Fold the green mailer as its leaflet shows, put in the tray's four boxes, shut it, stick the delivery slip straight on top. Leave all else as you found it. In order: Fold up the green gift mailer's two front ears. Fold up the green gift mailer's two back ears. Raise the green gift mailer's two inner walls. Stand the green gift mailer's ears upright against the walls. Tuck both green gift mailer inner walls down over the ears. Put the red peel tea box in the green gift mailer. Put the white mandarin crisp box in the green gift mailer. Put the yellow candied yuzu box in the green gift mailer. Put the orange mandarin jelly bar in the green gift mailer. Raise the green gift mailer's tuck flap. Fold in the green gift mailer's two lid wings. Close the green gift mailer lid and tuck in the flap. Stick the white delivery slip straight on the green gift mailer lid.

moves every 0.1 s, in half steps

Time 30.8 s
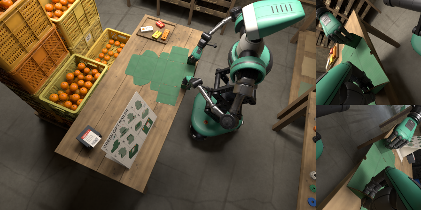C562 R574836534469594517473508404003t515536624i521554625m504553625r487551622l473551609e657778604 L560836470465594500478491403002t515463624i521446625m504446626r487449622l473449609e612785375

Rt500498500i500503500m500503500r500503500l500503500 Lt500502500i500497500m500497500r500497500l500497500
hold
hold
Rt500501500i500502500m500503500r500505499l500505500 Li500499500m500497500r500494500l500494500
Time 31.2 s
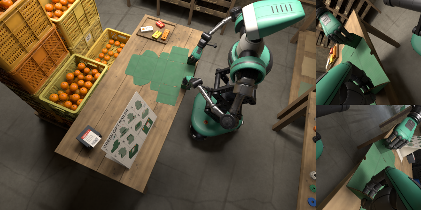C562 R575836534469594517473508404007t515534624i521556625m504556625r487553622l473553609e657778604 L560836470465594500478491403007t515465625i521443625m504444626r487446622l473446609e612786375

Rt500501500i500502500r500506499l500507500 Li500499500
Rt500499500i500503500m500504500r500507500l500505500 Lt500501500i500497500m500497500r500495499l500493500
R502500501t500496500i500505500m500505500r501507500l500506500 Lt500504500i500495500m500495500r500495499l500493500
Rl500506500 Li500495500r500496500l500494500
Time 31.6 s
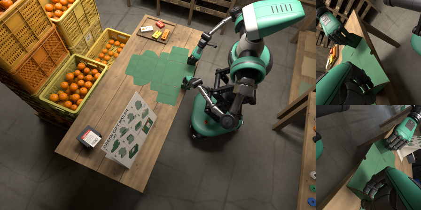C562 R575836534469594517473508404013t515533624i521561625m504561625r487562622l473561609e657778604 L560836470465594500478491403013t514467625i521439625m504439625r487439621l473437609e612786375

R500500500i500503500
Rl500503500
R500500500
Rt500497500i500502500m500503500r500502500l500503500 Lt501502500i500498500m500498500r500498500l500498500
Rt500495500i500505500m500505500r500504500l500505500 Lt500505500i500496500m500496500r500495500l500496500
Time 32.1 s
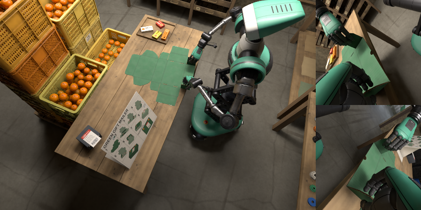C562 R575836534469594517473508404018t515531624i521563625m504563625r488564621l473566609e657778604 L560836470465594500478491403018t515469624i521437625m504437626r487436622l473434609e612786375

R500502500i500504500l500504500 L500502500l500496500
Lt500503500
hold
hold
R500494500t500498500i500503500m500502500r500503500l500502500 L501494498t500502500i500498500m500498500r500498500l500498500
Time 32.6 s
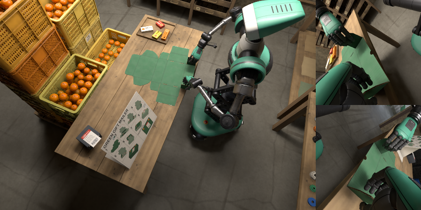C562 R575837534469594517473508404026t515526624i521567625m504567625r488568621l473570609e657778604 L560837470465594500478491403025t515474624i521433625m504433626r487432622l473430609e612786375

R500466500 L500466500i500497500m500497500
R498438499t500497500m500502500l500502500 L497436501501500498500i500498500
R488430497499504497500t500497500i500502500m500503500r500502500l500503500 L484424502503496497500t500503500i500497500m500497500r500498500l500497500
R473438497498508495500i500502500 L464434501506490496500r500498500
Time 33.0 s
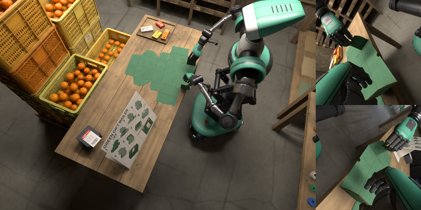C562 R574826533470594517472508404032t515524624i521570625m504570625r488571621l473572609e655776605 L559826470465594500479493402031t515476624i521430625m504430626r487430622l473428609e609783374

R441454495497518492500 L433454503514482493500
R414472496493528490500t500499500r500501500 L407476502520474489500r500499500l500499500
R400486503487530490500 L395496499521472488500
R398496517484530493500 L394510496523470488500t500501500i500499500m501499500r500499500l500499500
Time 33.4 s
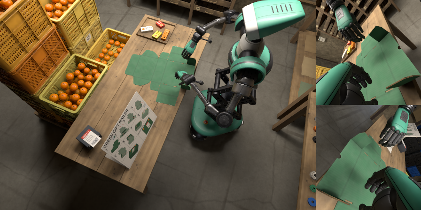C562 R559819533479596516457505410035t515522624i521572625m504572625r488572622l472574609e642783599 L542820470472596507495506400034t515478624i521428625m503429626r487428622l473426609e604786379

R400504532480530495500 L398524493523470488500
R407510541477528496500 L401536490522470490500
R413520551476526500500 L401544490522472490500
R417526557476526505500t500499500i500501500m500501500r500501500l500501500 L401548490522472490500
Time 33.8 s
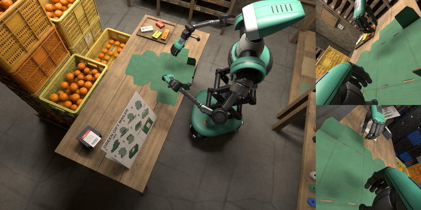C562 R539821540484599504439493421035t515522624i521572625m504572625r488572622l472574609e635786594 L521827469478596517518521404035t514478624i521428625m504428626r487427622l472425609e600792388

R423534564476526505500 L401550490522470490500
R431538570475526506500 L401550490520468489500
R440544574476526509500 L399546490519468491500
R449552578479526512500 L407538493519470493500
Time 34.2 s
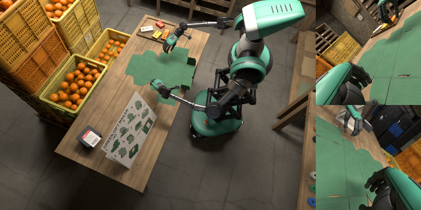C562 R524828553480597488427477436036t515521624i521573625m503573625r488573622l472575609e632790590 L500836468482594528540533415035t514478624i521428625m504428626r487427622l472425609e593797401

R459556580482526516500 L441524495512482497500
R470558576484526517500
R486538551490518513500 L499500497499498502500
hold
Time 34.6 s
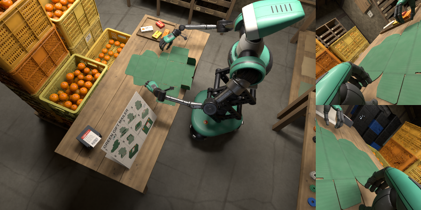C562 R516839567469593480420463452036t515521624i521573625m503573625r488573622l472575609e633794586 L492839468481593532547537420035t514478624i521428625m504428626r487427622l472425609e589797406

hold
R500502500
hold
hold
